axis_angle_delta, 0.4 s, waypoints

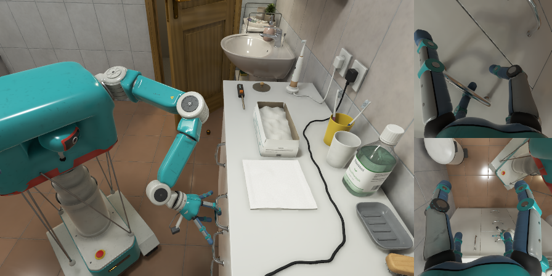R 349 -204 1027, 0 0 -100, 0 100 0, 126, tips 0 -73 123, 72 0 123, 0 72 123, -72 0 123. L 575 289 671, 57 58 -58, -40 -42 -81, 37, tips 0 24 123, 94 0 111, 0 -26 124, -94 0 110. Camera 883 -46 1402, -55 53 -64, 68 73 2

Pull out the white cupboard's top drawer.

right position: 0.0 0.0 0.0; rotation: -0.47 -0.68 0.56 0.1
left position: -4.5 -4.7 -0.1; rotation: -0.66 0.75 0.03 2.0; gripper: 2.5; thumb: 0.0 0.0 0.0; index: 0.3 0.0 -0.3; middle: 0.0 0.5 -0.1; ring: -0.2 0.0 -0.2
